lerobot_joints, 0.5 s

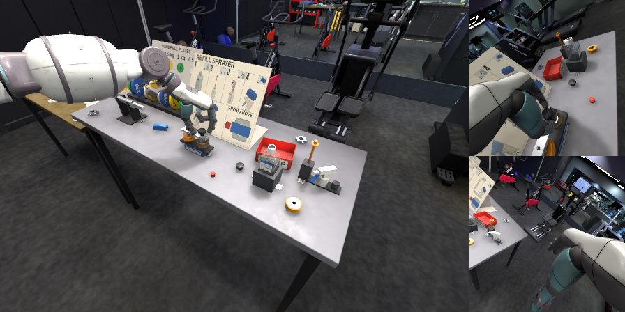R joints 80 105 -16 126 -79 80 -148, 480 -459 1271, 0 1 -100, 100 -1 0, 119, tips 21 -14 152, 30 130 154, 6 130 155. L joints 127 59 -105 92 118 -51 -42, 775 289 961, 0 0 -100, -45 89 0, 20, tips 22 -30 153, 23 -86 154, 8 -54 93. Torso joints 414. Base. Head 15 42. Camera 225 21 1373, 72 19 -67, 26 -97 0
{"right_j1.pos": 80.1, "right_j2.pos": 105.3, "right_j3.pos": -16.5, "right_j4.pos": 126.2, "right_j5.pos": -79.1, "right_j6.pos": 79.8, "right_j7.pos": -148.2, "right_grip.pos": 100, "right_thumb_x.pos": 21.3, "right_thumb_y.pos": -13.6, "right_thumb_z.pos": 151.9, "right_index_x.pos": 29.9, "right_index_y.pos": 129.6, "right_index_z.pos": 153.6, "right_middle_x.pos": 5.7, "right_middle_y.pos": 130.3, "right_middle_z.pos": 154.5, "left_j1.pos": 127.2, "left_j2.pos": 58.9, "left_j3.pos": -105.3, "left_j4.pos": 91.6, "left_j5.pos": 118.0, "left_j6.pos": -51.3, "left_j7.pos": -41.7, "left_grip.pos": 17, "left_thumb_x.pos": 21.5, "left_thumb_y.pos": -29.6, "left_thumb_z.pos": 153.0, "left_index_x.pos": 22.6, "left_index_y.pos": -85.6, "left_index_z.pos": 154.5, "left_middle_x.pos": 8.3, "left_middle_y.pos": -54.0, "left_middle_z.pos": 93.1, "t1.pos": 414.5, "forward.pos": 0.0, "left.pos": 0.0, "turn_left.pos": 0.0, "pan.pos": 14.9, "tilt.pos": 41.9}

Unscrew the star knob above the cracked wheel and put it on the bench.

{"right_j1.pos": 80.0, "right_j2.pos": 105.3, "right_j3.pos": -16.5, "right_j4.pos": 126.2, "right_j5.pos": -79.1, "right_j6.pos": 79.8, "right_j7.pos": -148.2, "right_grip.pos": 100, "right_thumb_x.pos": 21.2, "right_thumb_y.pos": -13.5, "right_thumb_z.pos": 151.9, "right_index_x.pos": 30.0, "right_index_y.pos": 129.5, "right_index_z.pos": 153.6, "right_middle_x.pos": 5.7, "right_middle_y.pos": 130.2, "right_middle_z.pos": 154.5, "left_j1.pos": 127.2, "left_j2.pos": 58.9, "left_j3.pos": -105.3, "left_j4.pos": 91.6, "left_j5.pos": 118.0, "left_j6.pos": -51.3, "left_j7.pos": -41.7, "left_grip.pos": 0, "left_thumb_x.pos": 22.7, "left_thumb_y.pos": -43.5, "left_thumb_z.pos": 151.3, "left_index_x.pos": 25.0, "left_index_y.pos": -68.3, "left_index_z.pos": 152.4, "left_middle_x.pos": 8.3, "left_middle_y.pos": -54.0, "left_middle_z.pos": 91.1, "t1.pos": 414.5, "forward.pos": 0.2, "left.pos": 0.2, "turn_left.pos": 0.0, "pan.pos": 15.0, "tilt.pos": 41.9}
